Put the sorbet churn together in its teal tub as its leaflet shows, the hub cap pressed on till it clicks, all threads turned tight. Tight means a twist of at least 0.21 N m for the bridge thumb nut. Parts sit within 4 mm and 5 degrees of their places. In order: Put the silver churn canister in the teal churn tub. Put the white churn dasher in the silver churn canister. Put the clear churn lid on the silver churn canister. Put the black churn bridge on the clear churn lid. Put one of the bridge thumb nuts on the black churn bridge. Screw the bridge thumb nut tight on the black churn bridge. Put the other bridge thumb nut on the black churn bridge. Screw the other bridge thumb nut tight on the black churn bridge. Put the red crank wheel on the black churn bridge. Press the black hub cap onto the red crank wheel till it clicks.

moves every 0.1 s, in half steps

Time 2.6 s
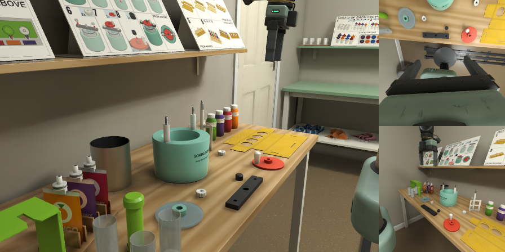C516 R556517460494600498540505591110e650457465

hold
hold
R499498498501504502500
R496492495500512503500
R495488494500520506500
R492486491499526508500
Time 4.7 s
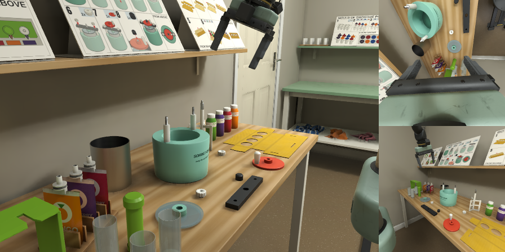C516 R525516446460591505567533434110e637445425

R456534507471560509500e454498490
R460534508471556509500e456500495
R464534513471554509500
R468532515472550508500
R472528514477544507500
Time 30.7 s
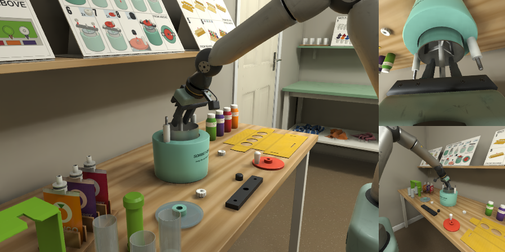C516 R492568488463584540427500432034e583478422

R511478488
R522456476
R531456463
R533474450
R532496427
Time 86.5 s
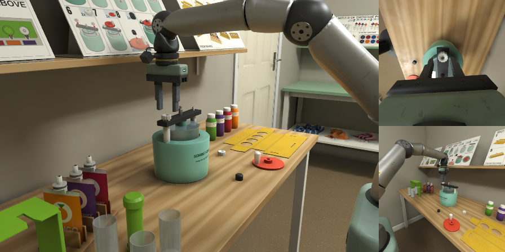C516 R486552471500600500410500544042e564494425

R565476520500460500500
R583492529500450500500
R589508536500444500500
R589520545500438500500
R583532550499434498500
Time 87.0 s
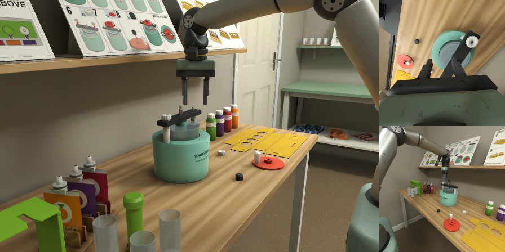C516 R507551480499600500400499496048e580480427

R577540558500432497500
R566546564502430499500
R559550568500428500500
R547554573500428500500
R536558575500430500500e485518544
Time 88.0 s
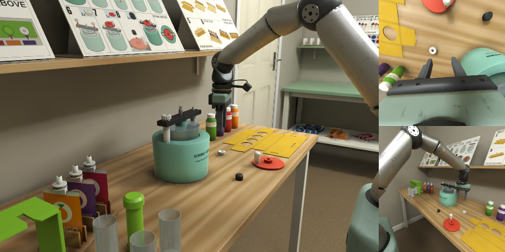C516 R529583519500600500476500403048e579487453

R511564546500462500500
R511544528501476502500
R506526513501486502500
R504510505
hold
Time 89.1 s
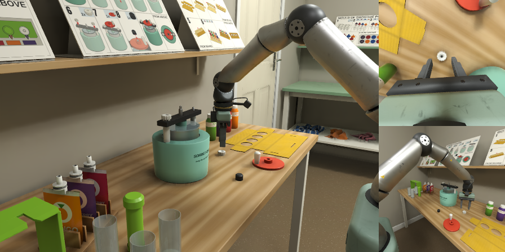C516 R531600526500600500497500400048e576494462

R500552500
R498544501
R500532500
R499516498
hold
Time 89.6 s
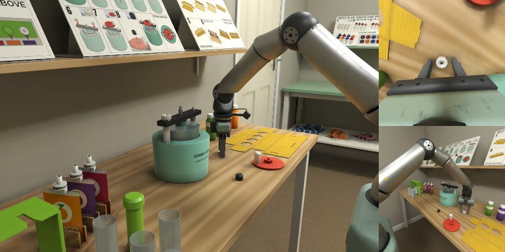C516 R531608526500600500497500400048e573498465

R500500500
R500500500500500500460
R500500500500500500460
R500500500500500500460
R500500500500500500490
R500500500500500500490
R500500500500500500490
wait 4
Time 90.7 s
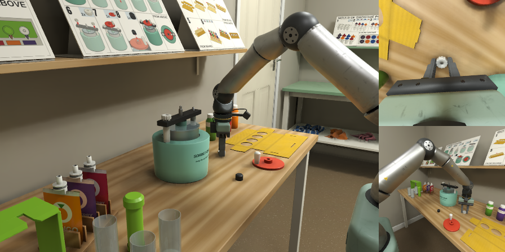C516 R531608526500600500497500400029e573498465

R500474500500498500500
R499444498500492500500e511476482
R496420493500472500500e520466477
R491408487500452500500
R487400485500438500500
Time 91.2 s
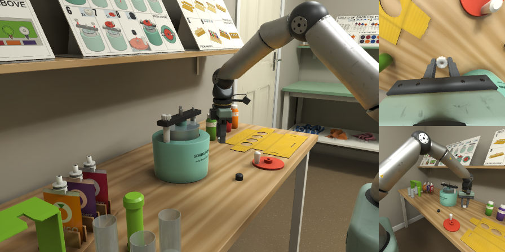C516 R530592524500600500518500402029e578491461

R480402480499428498500
R475406474499422498500
R472408471500422500500
R464412468500422500500
R455418463500420500500
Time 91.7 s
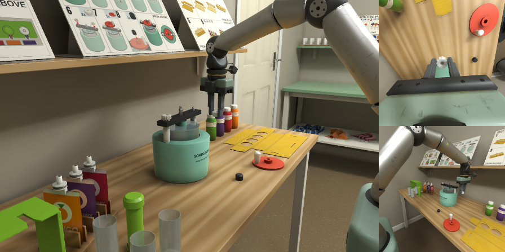C516 R522566517500600500579500439029e586484457

R445432455500424500500
R440448452500432500500
R437472454500444500500
R442490457500456500500
R460500469500472500500
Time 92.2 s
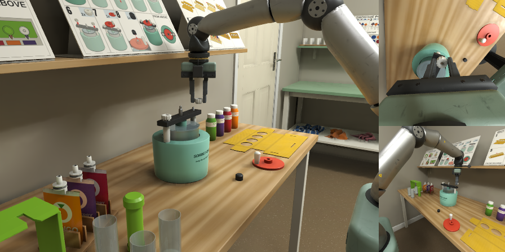C516 R507554505500600500600500494029e582486455

R477504483500486500500
R490502495
hold
hold
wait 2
R500502500
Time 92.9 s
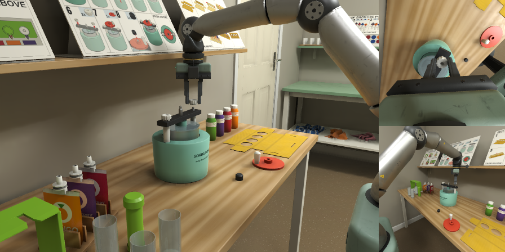C516 R504555502500600500600500500029e580487455

R500506500
R500512500
R500516500
R500518500
R500514500
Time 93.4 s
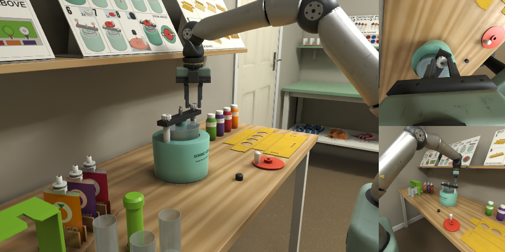C516 R503558502500600500600500500029e580487455

R500508500
hold
hold
R500506497500546500500e491500487
R500506497500592500500
R500506497500608500500
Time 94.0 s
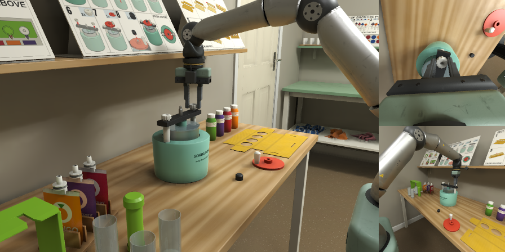C516 R503558502500600501594500467029e579487453

R502506499497610500500
R502506499497610500500
R502506499500610500500
R502506499500610500500
R502506499499610498500e482506479
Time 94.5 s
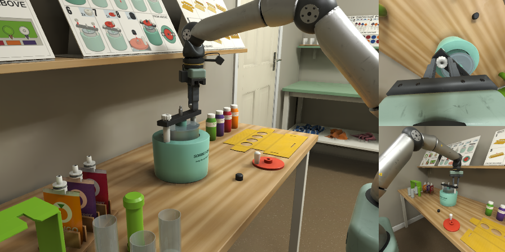C516 R503558502499600500519500402029e576488449

R502504499499610498500
R502504499499610498500
R502504499499610498500
R502504499500610500500
R502504499500610500500
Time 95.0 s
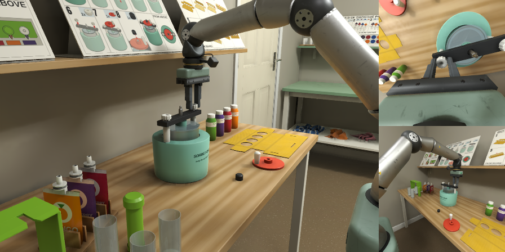C516 R503558502500600501425500434029e572489444

R502504499499610498500
R502504499499610498500e480512480
R502504499500610500500
R502504499500610500500
R502504499500610500500
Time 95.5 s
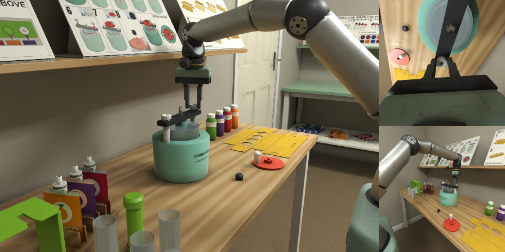C516 R503558502500600500405500532029e568492439

R502504499500610500500
R502504499500602500500
R502504499500564500500
hold
R502504499500504500500
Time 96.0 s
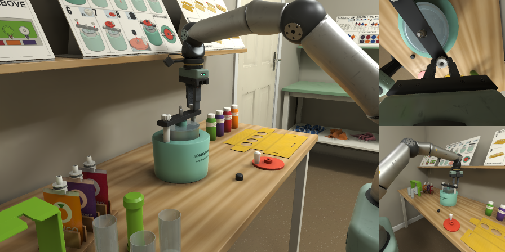C516 R503559502500600500447500585029e565494436

hold
R502504499500494500510
R502504499500454500500e503498503
R500502500500412500500
R499500498500396500500
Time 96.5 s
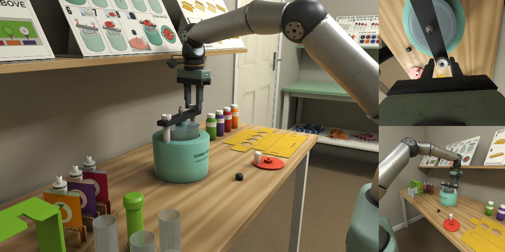C516 R504559502500600500422500562039e566493437

R500498500500392500500
R500500500500390500500
R498500501500392500500
R500500500500392500500
R500500500500392500500e512494514
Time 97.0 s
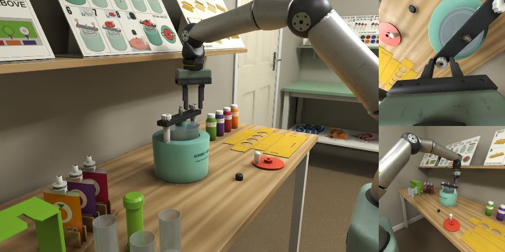C516 R503559502500600500407500464039e571490442

R500500500500392500500
R500500500500392500500
R501500502500392500500
R500500500500390500500
R500500500500390500500
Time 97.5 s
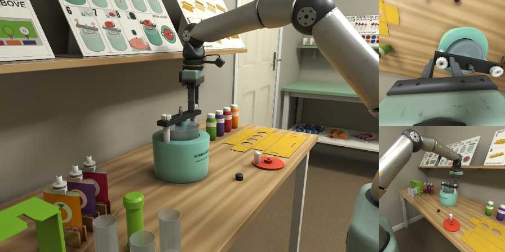C516 R504559502500600500484500401039e574488447

R500500500500392500500
R500500500500392500500
R500500500500392500500e508498512
R500500500500392500500
R499502498500392500500
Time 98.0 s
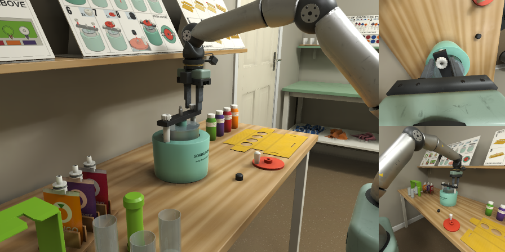C516 R503559502500600500577500436039e577488452

R501502502500392500500
R500500500500400500500
R500500500500438500500
R500500500500486500479
R500500500500544500500
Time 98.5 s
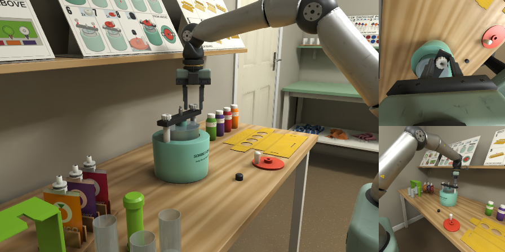C516 R504559502500600500600500499029e579488455

R500500500500588500500
R500500500500606500500
R500500500500608500500
R500500500500608500500
R502500499500608500500e485502476
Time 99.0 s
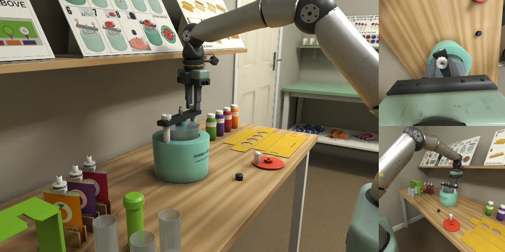C516 R503559502500600500557500418029e577488451

R502500499500610500500
R502500499502610499500
R502500499502608499500
R502500499500608500500
R502500499500608500500
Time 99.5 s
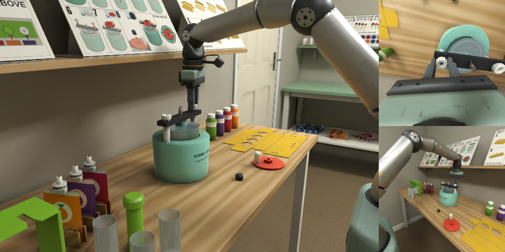C516 R503559502500600500458500409029e573489446

R502500499500608500500
R502500499500610500500
R502500499500610500500
R502500499500608500500e482510479
R500500497500608500500
